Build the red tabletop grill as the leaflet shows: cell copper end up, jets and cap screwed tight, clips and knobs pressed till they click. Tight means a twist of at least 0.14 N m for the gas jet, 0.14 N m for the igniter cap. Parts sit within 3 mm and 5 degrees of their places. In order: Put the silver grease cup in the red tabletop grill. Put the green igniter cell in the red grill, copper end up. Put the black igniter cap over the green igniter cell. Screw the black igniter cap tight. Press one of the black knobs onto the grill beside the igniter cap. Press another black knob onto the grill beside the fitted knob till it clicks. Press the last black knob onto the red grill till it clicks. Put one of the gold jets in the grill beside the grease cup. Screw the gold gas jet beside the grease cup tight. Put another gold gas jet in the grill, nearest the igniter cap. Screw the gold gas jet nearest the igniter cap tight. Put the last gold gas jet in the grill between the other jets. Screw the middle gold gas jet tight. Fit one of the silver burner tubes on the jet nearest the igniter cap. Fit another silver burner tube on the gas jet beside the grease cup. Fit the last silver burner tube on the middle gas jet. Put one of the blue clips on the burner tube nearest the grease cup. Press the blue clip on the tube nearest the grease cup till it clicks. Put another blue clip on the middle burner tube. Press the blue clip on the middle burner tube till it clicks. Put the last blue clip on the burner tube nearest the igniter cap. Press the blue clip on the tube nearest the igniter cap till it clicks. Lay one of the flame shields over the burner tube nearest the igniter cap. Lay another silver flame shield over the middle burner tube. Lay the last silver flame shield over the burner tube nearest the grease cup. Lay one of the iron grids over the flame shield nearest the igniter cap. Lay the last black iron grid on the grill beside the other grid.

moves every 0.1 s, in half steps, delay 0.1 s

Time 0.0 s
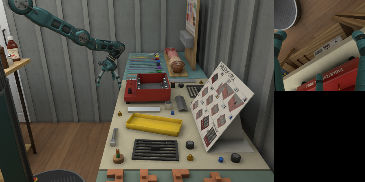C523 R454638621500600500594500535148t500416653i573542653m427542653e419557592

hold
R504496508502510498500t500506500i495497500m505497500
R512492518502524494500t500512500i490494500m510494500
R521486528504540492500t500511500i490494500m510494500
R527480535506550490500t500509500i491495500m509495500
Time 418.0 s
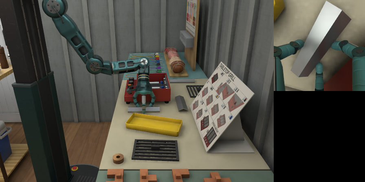C523 R507650551500600500504500600065t500454652i533519652m467519651e443588561

R499500498t500513498i488493497
R499480498i491494497m508495498
R501454497502502499500i492494497m506495498
R511432491507508496500i493494497m505495498
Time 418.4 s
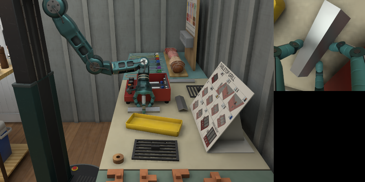C523 R507649551500600500504500600058t500452652i527516651m472516651e442589561

R525424480514518492500i493494497m505495498
R557430467523532484500i494494497m505495498
R587444461530544480500i494493497m505494498
R598458464530552480500i494493498m505494498
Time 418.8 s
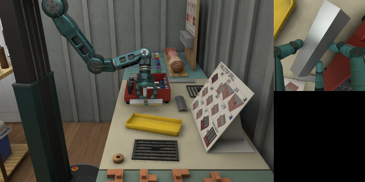C523 R513635548507599509516490598058t500452652i527516651m472516651e447586557

R596464472528556481500i495493498m504493498
R586462480529558482500i495492498m504493498
R581460486527558483500i495492497m504493498
R573458493527558486500i495491497m503492498
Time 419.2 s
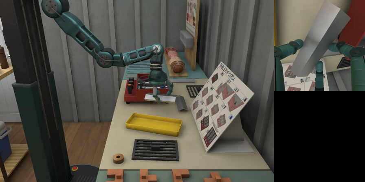C523 R533627542527593523549466580058t500452652i527516651m472516651e461576550

R568458501525560487500i495491498m503492498
R562458506526562489500t500515497i498492498m502492498
R555464513524562490500i492496497m508495497
R543470525522562494500
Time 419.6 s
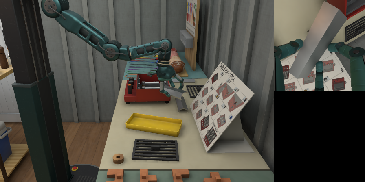C523 R548618542546585524573448545056t500452652i525515650m472516651e469566546

R532478537520562497500
R522486543518564499500
R512492547517564501500
R501494548515562505500
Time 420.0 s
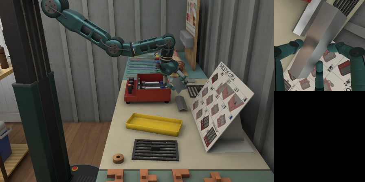C523 R556613548557581512582442500056t500452652i525515650m473516650e472563548

R497492549515562505500
R488492549514562508500
R481492549514560512500
R475492551516560514500
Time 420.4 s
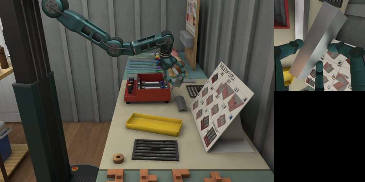C523 R556612558555583494574448458056t500452652i525515650m473516650e472564555

R469492549516560514500
R458494547515560517500
R449498543517560520500
R438504540518560522500
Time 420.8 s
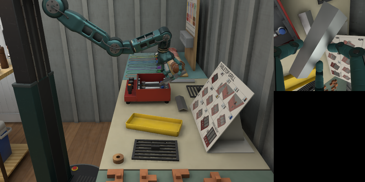C523 R549611568541590482553461425056t500452652i525515650m473516650e470565561

R429510534518560522500
R418520527517556525500
R414528517516552526500
R425536508514544522500
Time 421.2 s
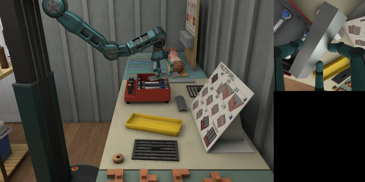C523 R534613576517597481521478405056t500452652i525515650m473516650e464572562

R442542500510536517500
R467544496505522511500
R489538497501508506500
R500522500
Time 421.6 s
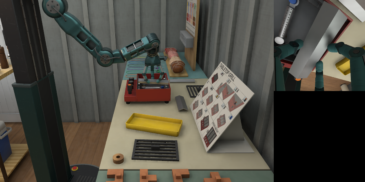C523 R521622577500599486498486401056t500452652i525515650m473516650e457579561

R500508500
hold
hold
hold
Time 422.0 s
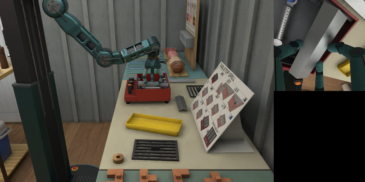C523 R521624577500599486498486401056t500452652i525515650m473516650e456579561

hold
R499504498498500489500
R497508495495500480500
R493512497497500483500
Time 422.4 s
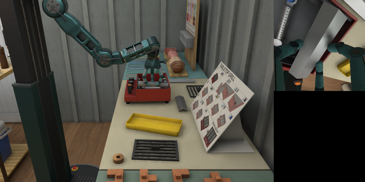C523 R521625576502599486498486401056t500452652i525515650m473516650e455580561

R496514498
R500520500
R502524499
R500522500
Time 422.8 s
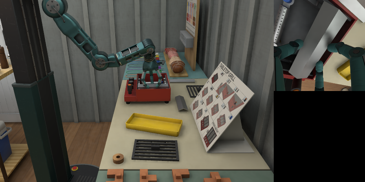C523 R520629576509598484497484401056t500452652i525515650m473516650e450584561

R500518500
R500512500
R500508500
R499506503
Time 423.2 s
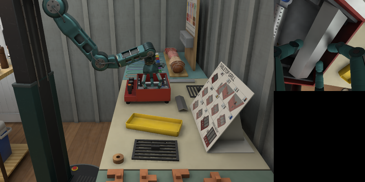C523 R520632576509598484497484401056t500452652i525515650m473516650e450584561

R499502505
R499500505
hold
R500502500507500500500
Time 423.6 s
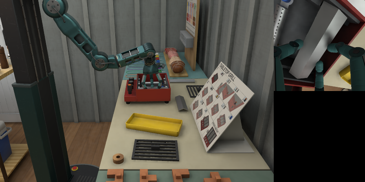C523 R520633577509598484497484401055t500452652i525514650m473516650e450584561

R501506497514500501500
R501504497512500500500
hold
hold
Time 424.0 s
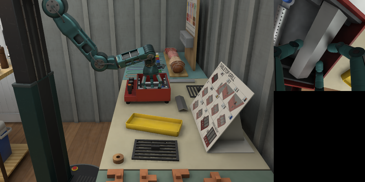C523 R520634576509599491497491400055t500452652i525514650m473515650e449584559

R500502500t500511498i494497498m505497498
Rt500504500i498499500m502499500
Rt500499500i501500500m499500500
Rt500499500i501501500m499501500
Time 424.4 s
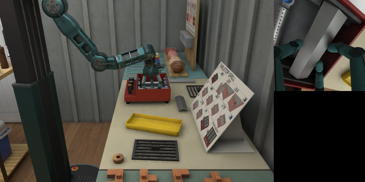C523 R520634576509599490497491400056t500451652i525514650m473516651e449584559

Rt500498500i502501500m498501500
Rt500498500i503502500m498501500
Rt500496500i506504501m494504500
Rt500497500i512507502m487508501
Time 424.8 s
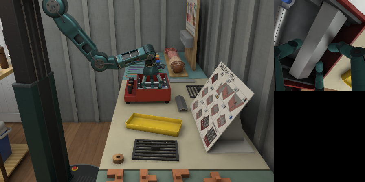C523 R521634576509599490497490401061t500449652i527516650m471516651e450584559

Rt500499500i512507502m484509501
Rt500503500i510506501m483510501
Rt500504500i507504500m485508500
R498496497t500505500i505503500m487507500
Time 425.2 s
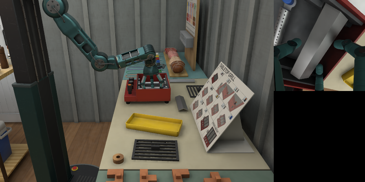C523 R521634577509599490497491400078t500448652i539523652m461522652e450584559

R498490497i502501500
R498472497i499500500m491505500
R500454496m493504500
R502434503504504502500m495503500
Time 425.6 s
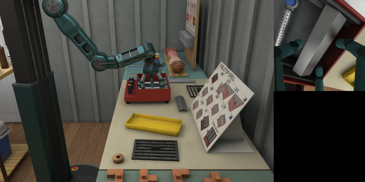C523 R520630578509599490496491401084t500452652i542524652m453527652e450584560

R505428520506510506500m502499500
R511448552509518506500m507496500
R513478579512522509500m508495500
R512492584512520509500
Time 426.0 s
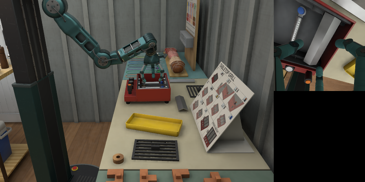C523 R522619587504600496485497401081t500452652i541524652m456525652e455580563

R509490572509516506500
R504494542505510504500
R501498513503504501500
hold
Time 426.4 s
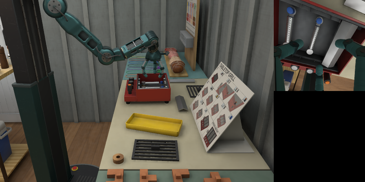C523 R523617597500600500477500403079t500452652i541524652m459524652e457578567

hold
hold
hold
B503500502
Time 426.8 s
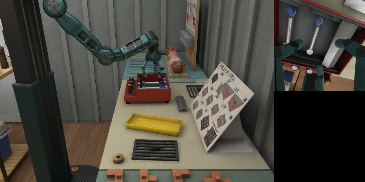C523 R523617597501600500477500403079t500452652i541524652m459524652e457578567

B511500506
R502500499 B522500513
B534501519
B545501525
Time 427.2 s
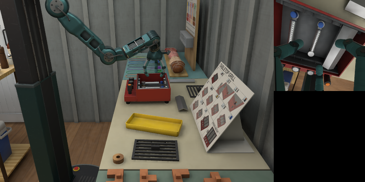C523 R527617600501600500480500402079t500452652i541524652m459524652e461578567

R508504502 B554501530
B560502534
B565502539
B568502540
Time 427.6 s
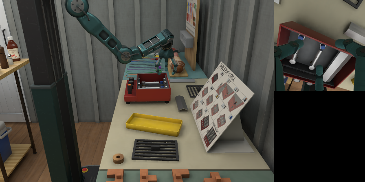C523 R549617611501600500491500400079t500452652i541524652m459524652e487578572

B568502540
B566502540
B562502537
B556502534
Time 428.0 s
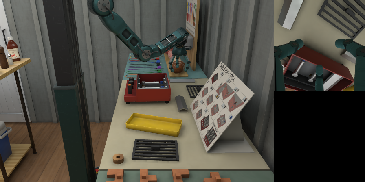C523 R568617623501600500501500400079t500452652i541524652m459524652e507578577

B547502528
B538501521
B526501514
R495496497 B514500508
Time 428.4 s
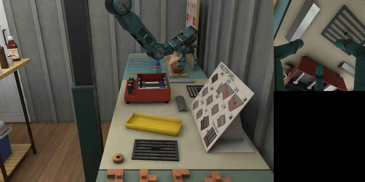C523 R581618635500600500509500400079t500452652i541524652m459524652e527578586

hold
hold
hold
R500500500
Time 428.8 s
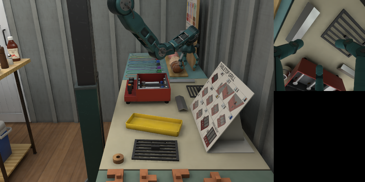C523 R582617635501600500509500400079t500452652i541524652m459524652e528578586

hold
hold
hold
hold
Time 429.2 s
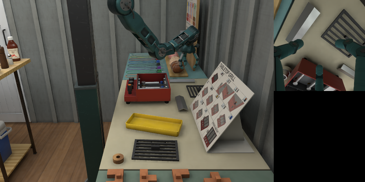C523 R582617636501600500510500400079t500452652i541524652m459524652e528578586

hold
R495520522500506500500t500495500i505503500m496503500
R490544545500512500500
R485562561500516500500
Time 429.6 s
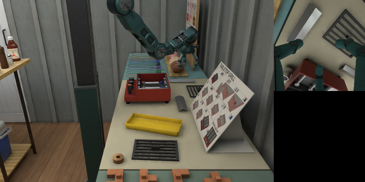C523 R581620638500600500507500400083t500450652i543525652m457525652e528578586

R484566565500516500500
R486564555500516500500
R488558538500514500500
R494550520502510498500
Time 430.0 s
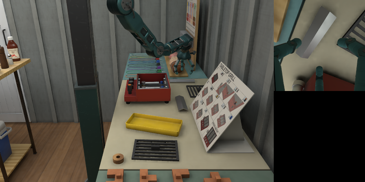C523 R578633650500600499495499400089t500448652i546526652m455526652e525577592

R499538506
R500522500
R500508500500500500500
hold
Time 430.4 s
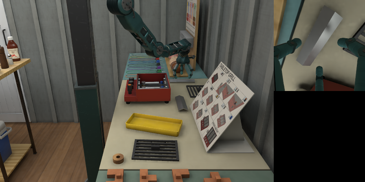C523 R577640652500600500492500400089t500448652i546526652m455526652e525577593

hold
R500520500
R502542500502498500500
R502546502
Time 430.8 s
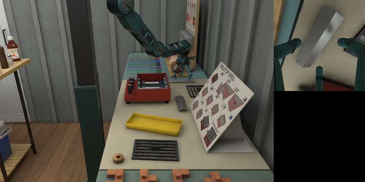C523 R577643652500600500492500400089t500448652i546526652m455526652e525577593

R502534502
R500524500
R500516500
R500508500
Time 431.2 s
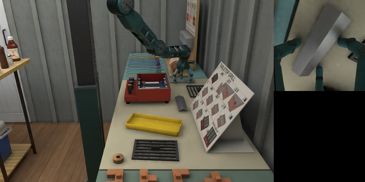C523 R578650652500600500493500400089t500448652i546526652m455526652e526575594

hold
hold
Rt500505500i495497500m505497500
hold
Rt500505500
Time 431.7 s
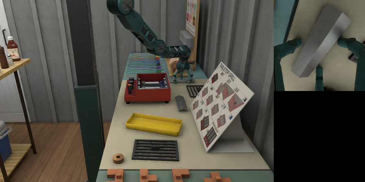C523 R578650652500600500493500400086t500450652i544526652m455526652e527575595

Rt500505500i496498500m505497500
Rt500505500i496498500
Rt500505500i496498500m504498500
Rt500499500i496498501m504498501
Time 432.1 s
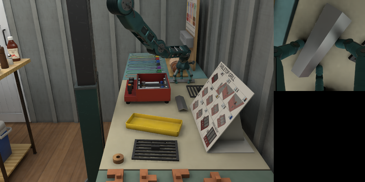C523 R578650652500600500493500400076t500456653i540523652m459524652e527575595

Rt500499500i496498501m504498501
Ri496498500m504498500
Ri495497500m504497500
Ri500500499m505497500
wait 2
Rm504497500
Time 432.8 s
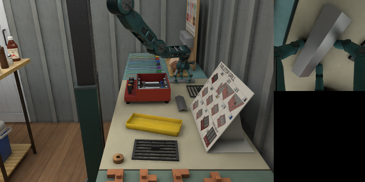C523 R578650652500600500493500400072t500454653i538522652m463521653e527575595

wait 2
Rm505497500
Rt500503499i496498500m504498499
Rt500509499i490494499m510494498
Rt500513498i485491497m516491496
R500490500t500514497m515491496
R500468500t500516496i488493496m514492496
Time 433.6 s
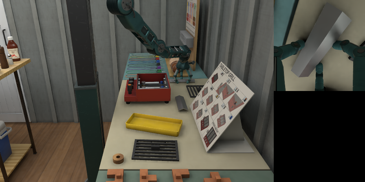C523 R578650652500600500493500400065t500455653i534520652m467519652e527575595

R497444503502498500500i491494497m510494497
R484426502504494499500t500516497i492494498m509493497
R456424504508488500500i493494498m509493497
R420434510513482501500i493494498m509493497
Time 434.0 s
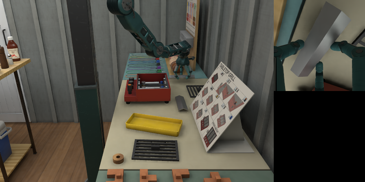C523 R576638652501600503496503400061t500454653i531518651m470517651e522580591

R394444510513480501500i493493498m508492497
R384448506511480502500i493493498m508492497
R387448501509482502500i494492498m508491497
R397448497507484503500i494492498m507491498
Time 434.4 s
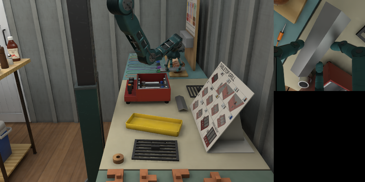C523 R554626654500599512510511401061t500454653i531518651m470517651e509589585

R410450492505488503500i494492498m507491498
R424456491505490503500i494491497m507490497
R447468492503492503500i495491498m507490497
R474484496i495491498m506489497
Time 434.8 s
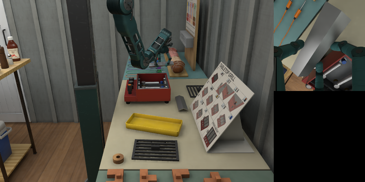C523 R537616653498599516518516403061t500454653i531518651m470517652e502592582

R494496499i495491498m506489497
Ri496490498m506489497
Ri496490498m505489497
Ri496490498m505489497
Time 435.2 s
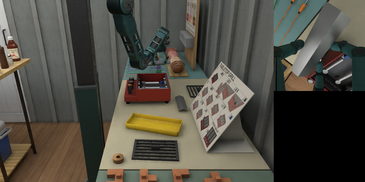C523 R535615653497599515519516403061t500454653i531518651m470517652e502592582

Ri496490498m505489497
Ri497490498m505489497 B495500497
Ri497490498m504489497 B485500493
Ri497490498m504489498 B473500488
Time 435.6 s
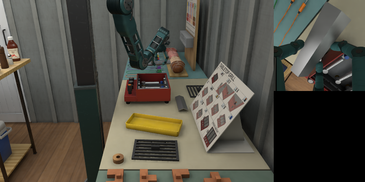C523 R534616652497599515518516403061t500454653i531518651m470517652e501592582

Rt500517497i497490498m504489498 B463501483
Ri497490498m504489498 B453501478
R493496498i497490498m505489497 B445501475
Ri497490498m505489497 B439501473
